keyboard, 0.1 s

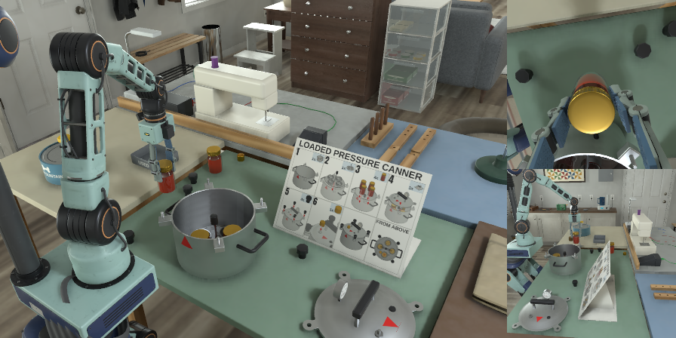R -310 742 1201, 0 100 1, 47 -1 88, 56. Base. Camera 1692, -2 53 85, 100 4 0

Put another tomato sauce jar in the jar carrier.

> d13 r15 s13 e1 x10
